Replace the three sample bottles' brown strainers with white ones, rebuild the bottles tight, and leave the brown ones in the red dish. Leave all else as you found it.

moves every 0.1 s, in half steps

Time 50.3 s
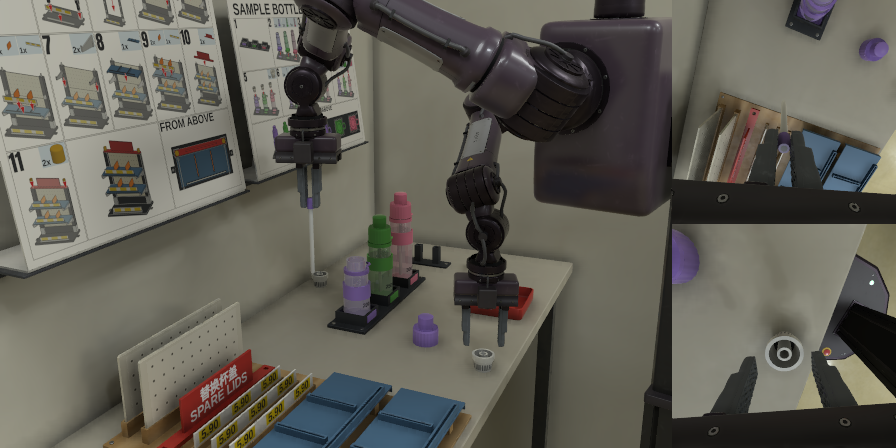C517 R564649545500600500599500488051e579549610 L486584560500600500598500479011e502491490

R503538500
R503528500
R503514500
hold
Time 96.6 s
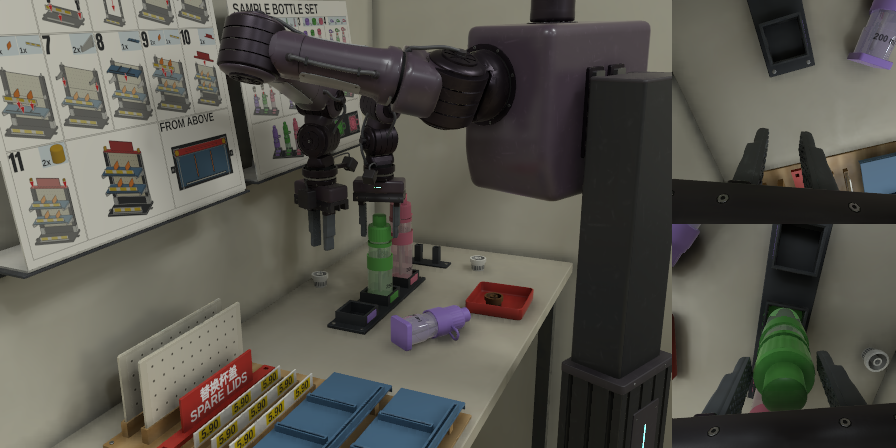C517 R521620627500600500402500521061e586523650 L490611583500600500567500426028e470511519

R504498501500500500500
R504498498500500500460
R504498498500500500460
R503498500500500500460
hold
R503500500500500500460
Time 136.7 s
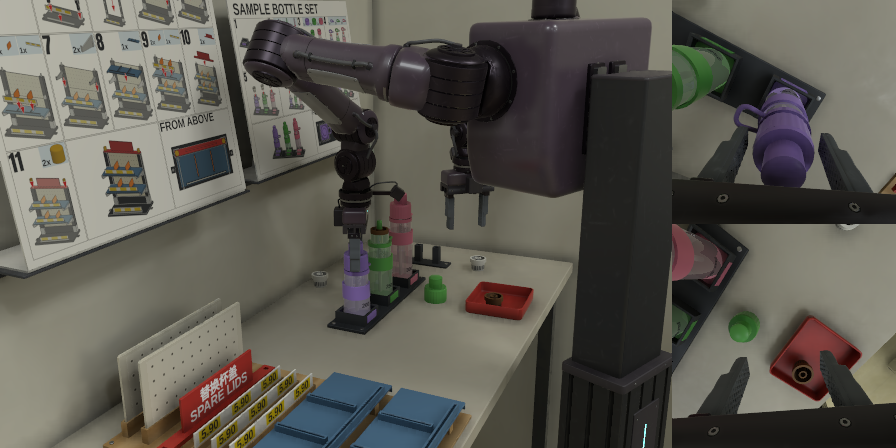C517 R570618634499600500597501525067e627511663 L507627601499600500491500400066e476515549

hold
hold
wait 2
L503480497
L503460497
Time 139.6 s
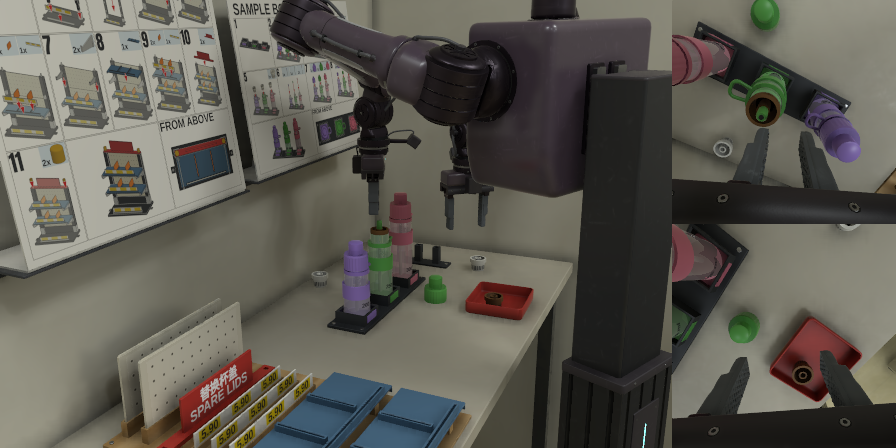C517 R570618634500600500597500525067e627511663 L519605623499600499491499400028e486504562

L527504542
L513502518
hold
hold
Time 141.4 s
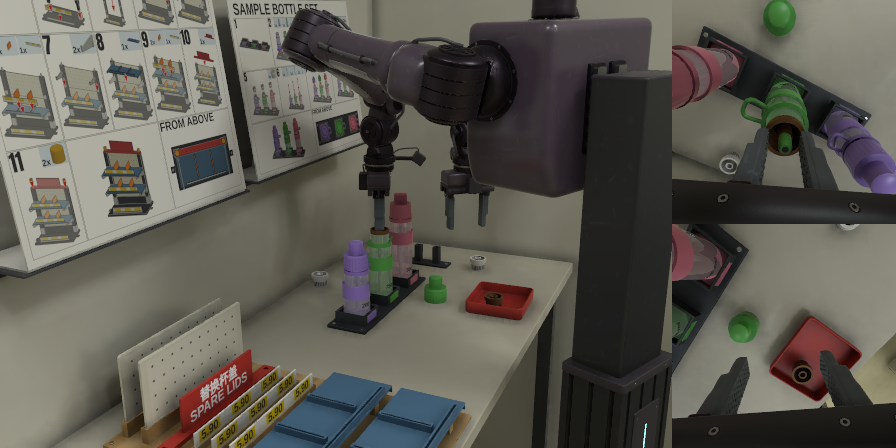C517 R570618634499600500597501525067e627511663 L521615628499600499491499400028e490511569

L498498496
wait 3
L500500497500500500481
hold
hold
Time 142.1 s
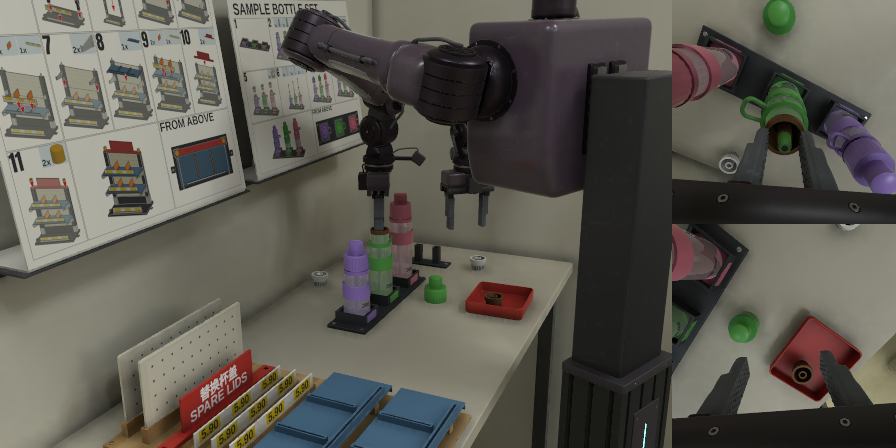C517 R570618634499600500597501525067e627511663 L521615628499600499491499400028e490511569

hold
hold
hold
L500486497
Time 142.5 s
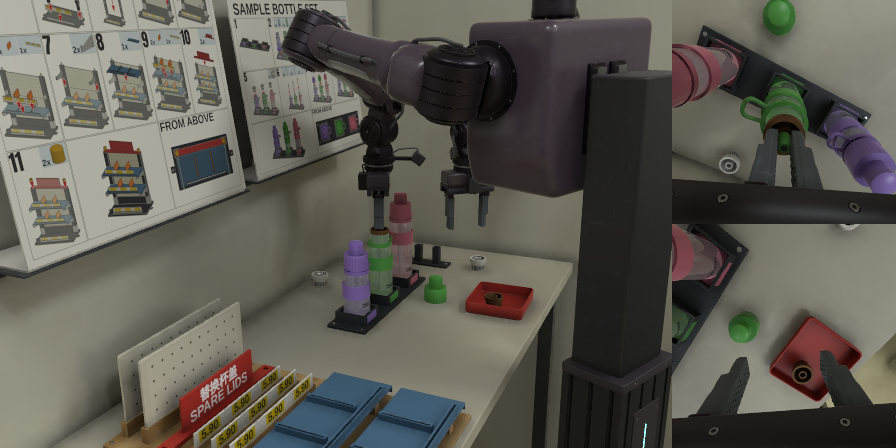C517 R570618634499600500597501525067e627511663 L521615628499600499491499400011e490511569

L500468497500500500497
L500446497e503468491
L503424497e502458486
L503412497e505454483
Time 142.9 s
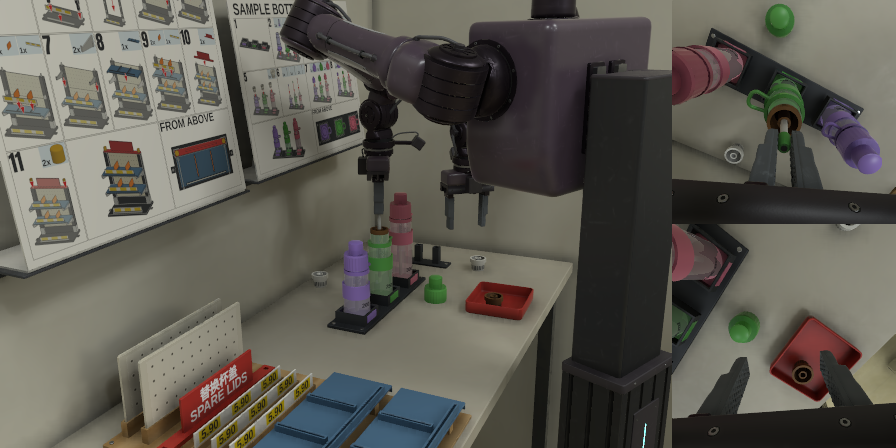C517 R570618634499600500597501525067e627511663 L521606628499600499491499400011e490504567

L500410497e507454481
L500410497e511452483
L501410499e521440481
L500418497e522444482
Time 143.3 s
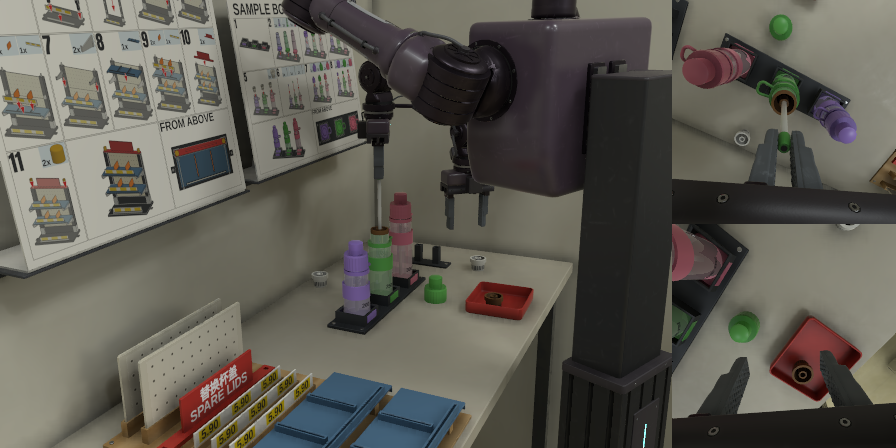C517 R570618634499600500597501525067e627511663 L521584628500600500491500400011e493492562

L501428496e521456484
L501450499e518468490
L500478497
hold
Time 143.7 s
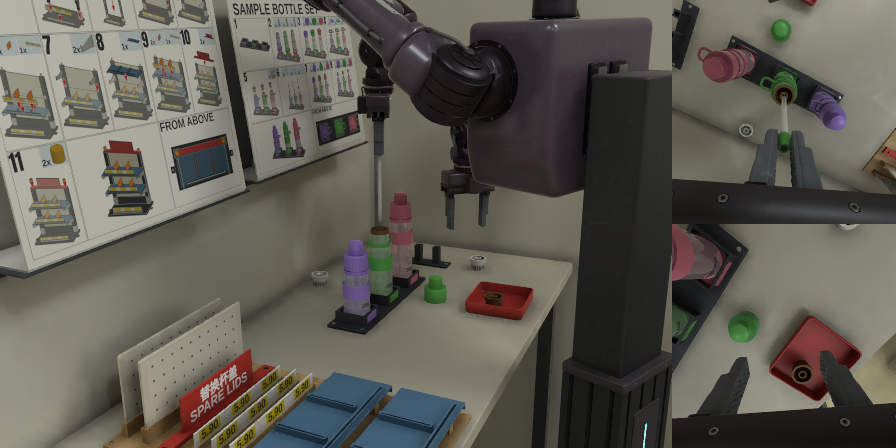C517 R570618634499600500597501525067e627511663 L521573628499600499491499400011e496485559

hold
hold
hold
hold
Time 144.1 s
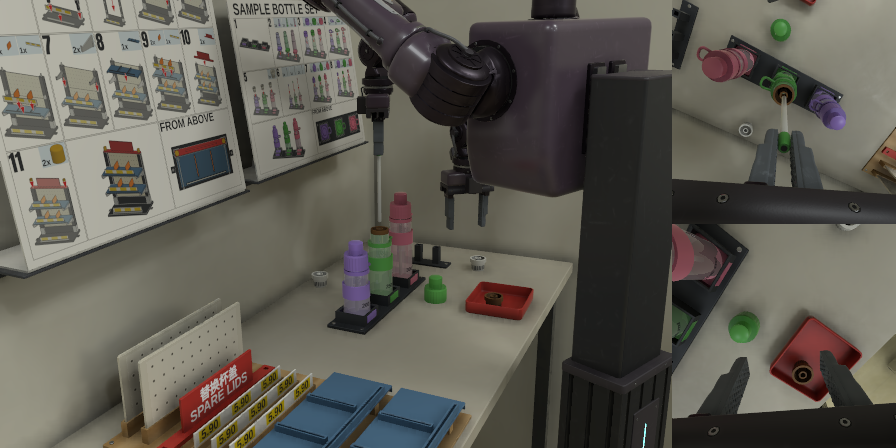C517 R570618634499600500597501525067e627511663 L521574628499600499491499400011e496485559

hold
hold
hold
L497478492500498500500
L492460482500494500500e505474477
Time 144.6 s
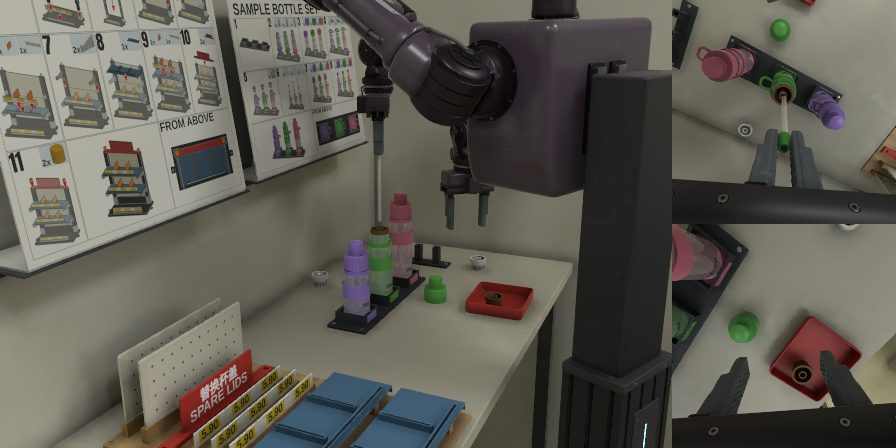C517 R570618634499600500597501525067e627511663 L521572627499600499491499400011e496484558

L480462460501490499500e496468455
R497498494500502500500 L466476437500488500500e477480440
R470492491500508500500 L452486422500486500500e464494430
R439484489500514500500 L447492417500486500500e460502423
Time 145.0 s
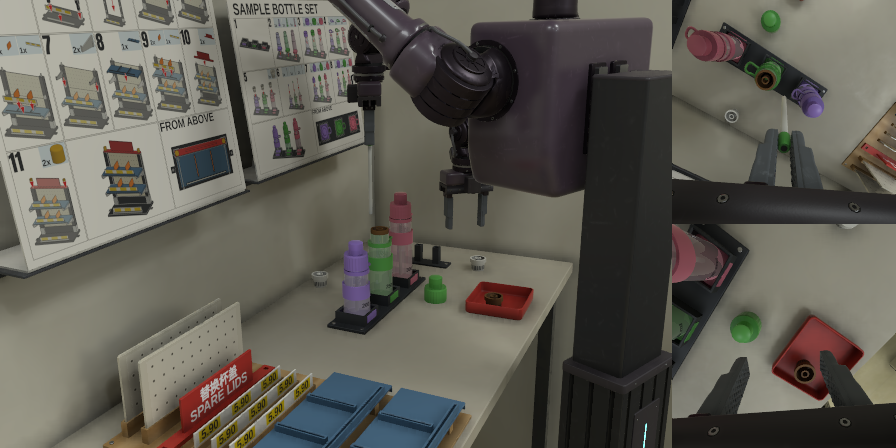C517 R568617633499600500597501523067e625511663 L514566616500600500500500400011e492479545

R415478488500520500500 L445496415500486500500e461508422
R401474486500522500500 L448498415500484500500e476500420
R396474485500518500500 L451496418500484500500e488494417
R396474485500514500500 L457494421500484500500e489502421
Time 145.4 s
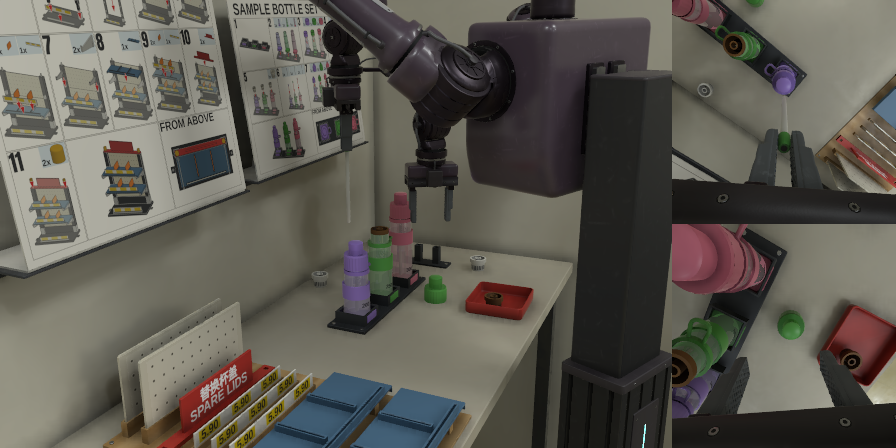C517 R547613631500600500600500508067e607510659 L502565598500600500512500401011e486480525

R399472485501512501500 L466496435499488501500
R402474487501510501500 L475498451499492501500
R418480491 L489498476
R439484495500502500500 L500498494
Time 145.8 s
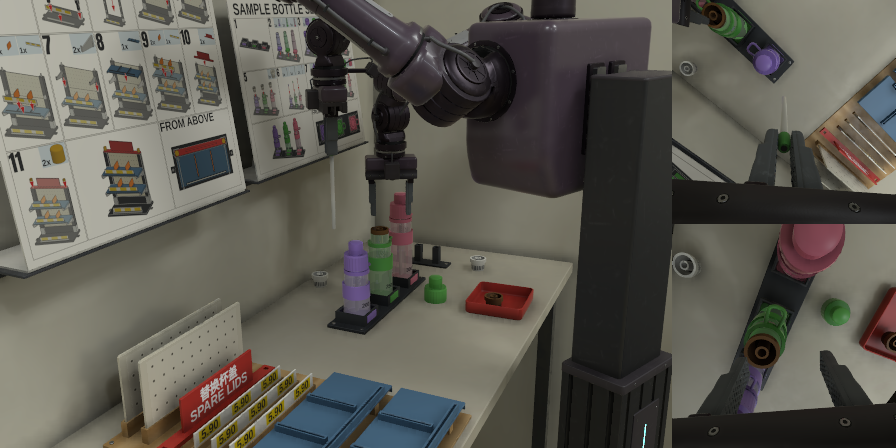C517 R527608628500600500600500501067e590509651 L496565587500600500519500402011e483482514

R469490498 L504498501
hold
L506498500500498500500
hold
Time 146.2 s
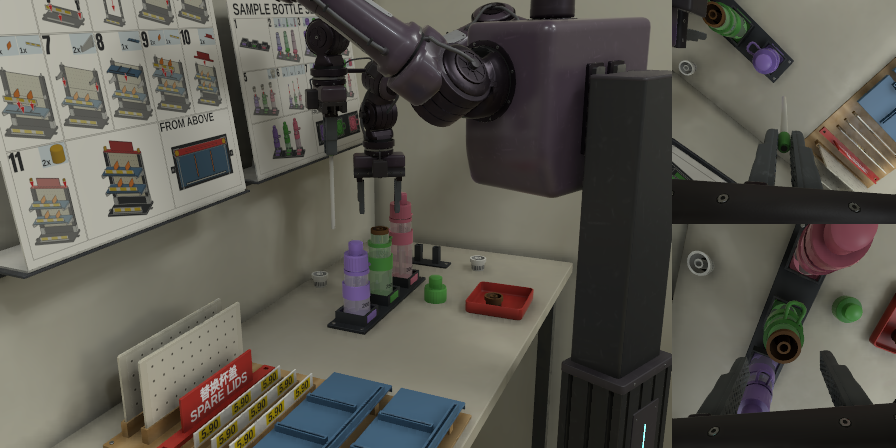C517 R521606628500600500600500501067e587509648 L496565587500600500519500402011e483482514

L504498498
R501502499
R501526499
R503548500
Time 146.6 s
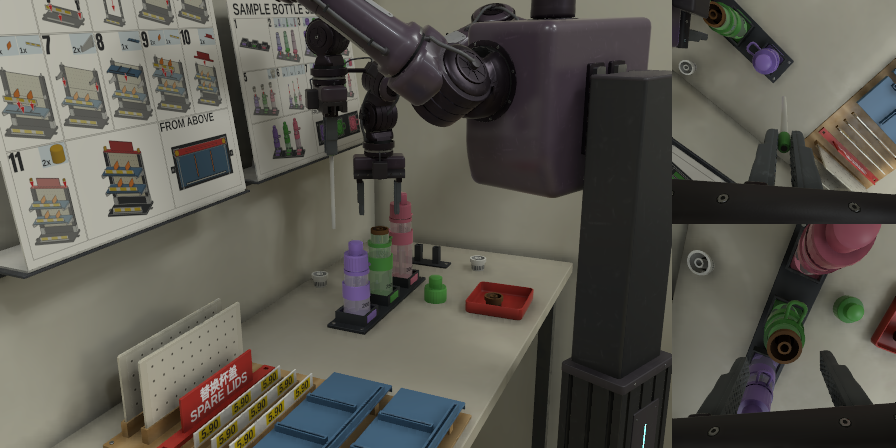C517 R521609627500600500600500501067e586510648 L496565587500600500520500402011e483482514

R504550501
R504538498
R504520498
hold
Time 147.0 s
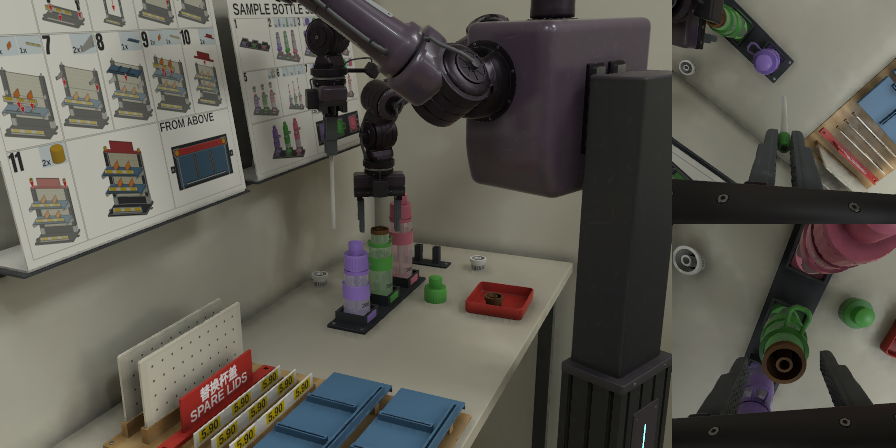C517 R521617627500600500600500501067e585515648 L496565587500600500519500402011e483482514

hold
hold
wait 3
R504498501
hold
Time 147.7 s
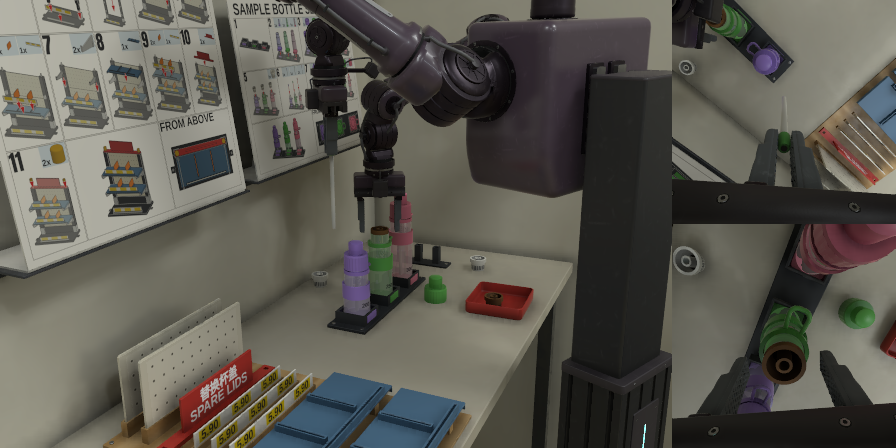C517 R521617628500600500600500501067e585515648 L496565587500600500519500402011e483482514

hold
hold
R504500498500502500469
hold
hold
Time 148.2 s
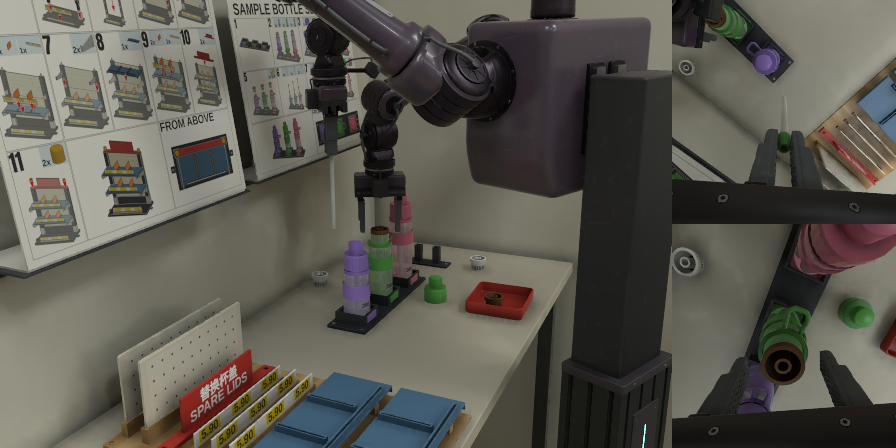C517 R521617628500600500600500500066e585515648 L496565587500600500519500402011e483482514

R503498500
hold
hold
hold
hold
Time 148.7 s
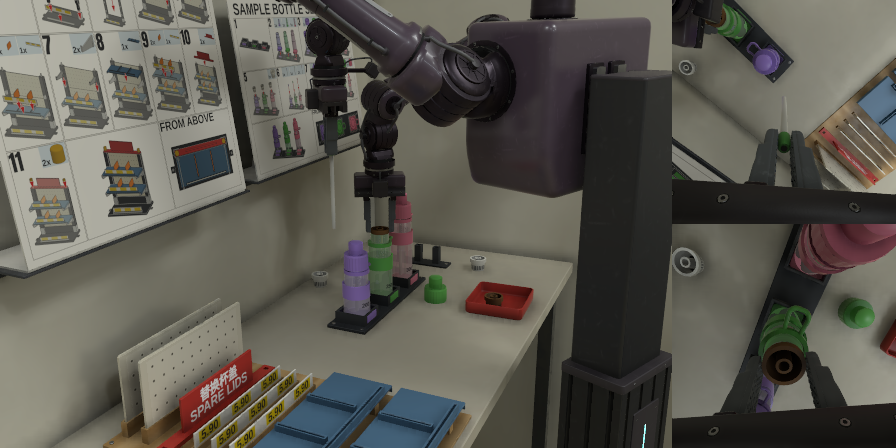C517 R521617628500600500600500500040e585515648 L496565587500600500519500402011e483482514

R504488498
R504468498
R506452500
R513446498
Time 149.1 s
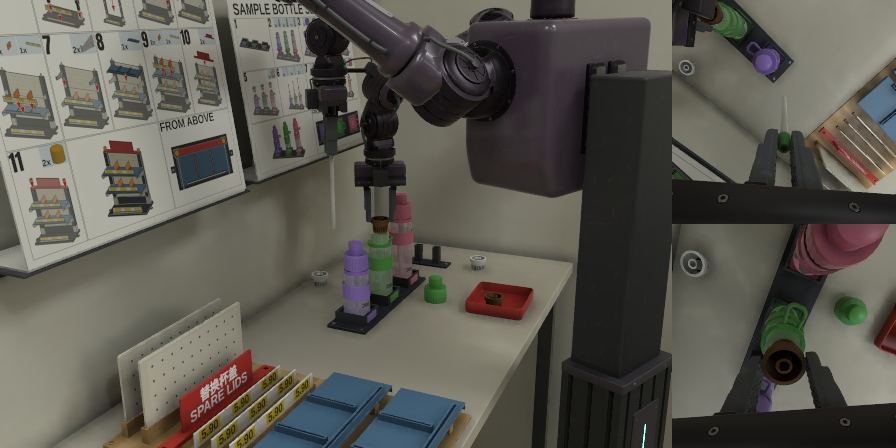C517 R522610627500600500600500500040e586512649 L496565587500600500519500402011e483482514

R531464496500504500500
R558492494500508500500
R579516492499508501500
R590534492499510501500
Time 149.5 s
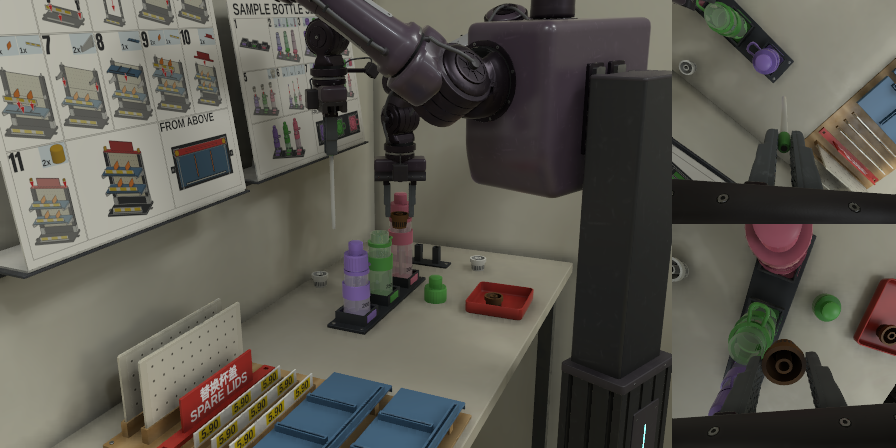C517 R534610626499600500600501494040e595510654 L496565587500600500519500402011e483482514

R595544490500510500500
R593546489500508500500
R592544490500508500500
R592544490499508499500
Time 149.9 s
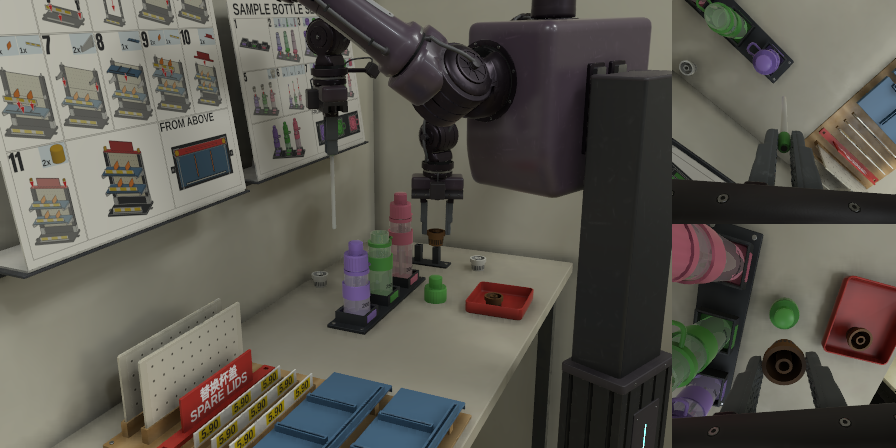C517 R555620624499600500599501487040e608515660 L496565587500600500519500402011e483482514

R592544490499506499500
R592546490500506500500e548518513
R592544490e553520511
R590544489500504500500e561532511
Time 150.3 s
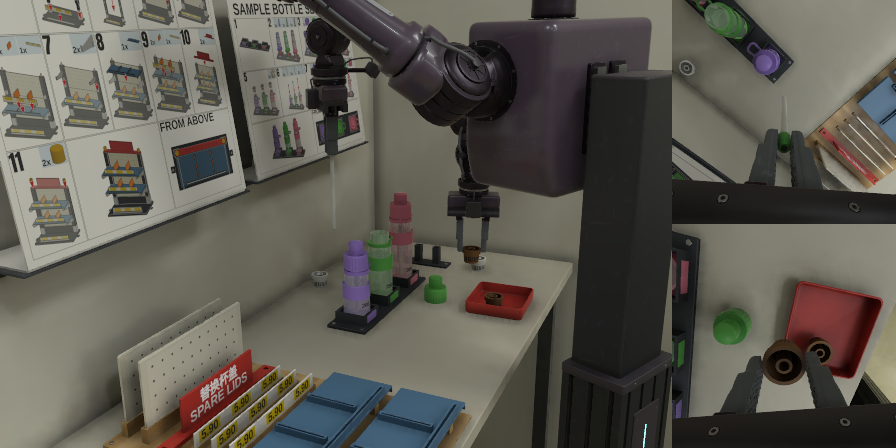C517 R574630622499600500599501484040e620520664 L496565587500600500519500402011e483482514

R592544490e579548509
R590544492500502500500e596560503
R582540492e595556493
R565530492501502499500e578544491
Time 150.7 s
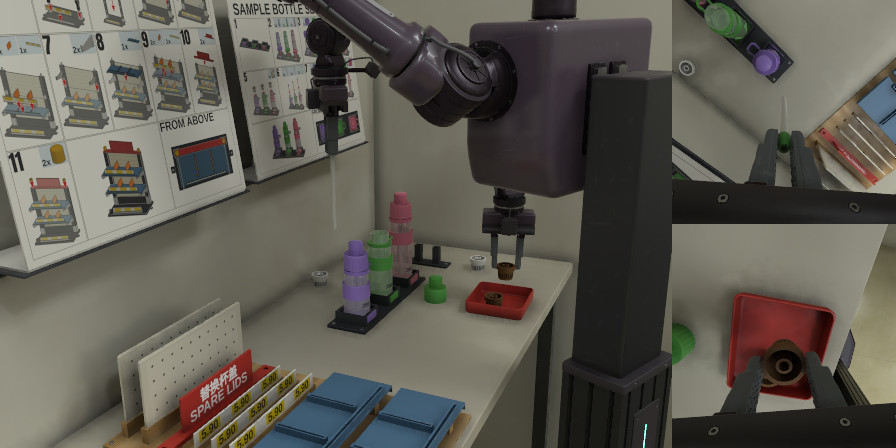C517 R593639621499600500598501482040e639532664 L496565587500600500519500402011e483482514

R541518495e552528491
R517508497
hold
hold
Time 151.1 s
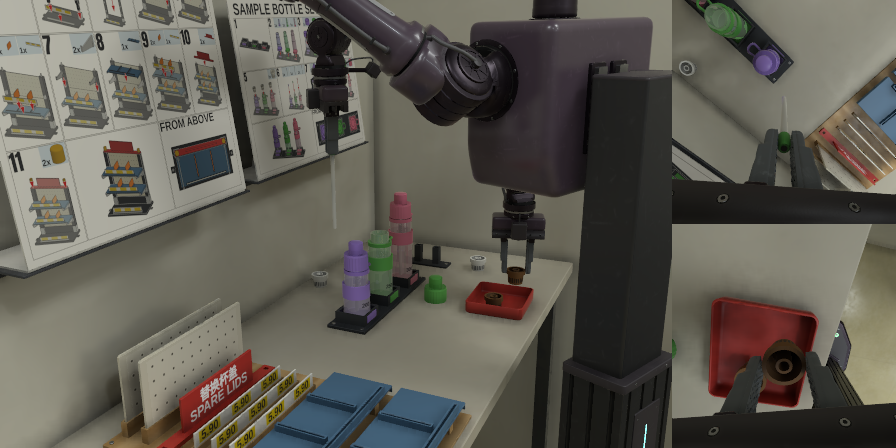C517 R596641620500600500598500482040e646535663 L496565587500600500519500402011e483482514

hold
hold
L503498497
R500500497
